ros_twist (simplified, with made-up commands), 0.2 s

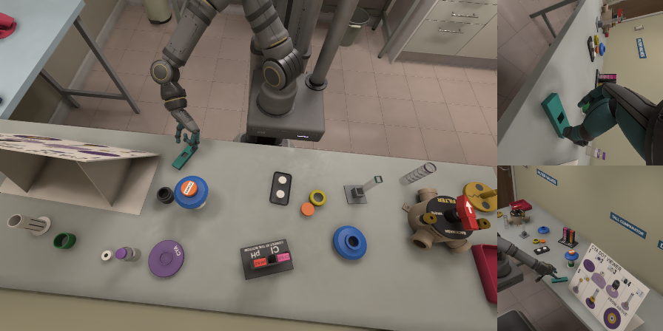R 306 -286 54, 51 -27 -82, 46 89 0, 29, tips 13 11 104, 12 68 106, 5 37 62. Base. Camera 645 -67 680, -42 -2 -91, -10 99 3

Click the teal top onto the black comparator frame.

twist: {linear: {x: 0.012, y: -0.005, z: -0.033}, angular: {x: 0.02, y: 0.01, z: 0.02}}
gripper: {position: 0.029}
thumb: {thumb_x: 0.000, thumb_y: 0.000, thumb_z: 0.000}
index: {index_x: 0.000, index_y: 0.000, index_z: 0.000}
middle: {middle_x: 0.000, middle_y: 0.000, middle_z: 0.000}
cmd_vel: {linear: {x: 0.000, y: 0.000}, angular: {z: 0.00}}
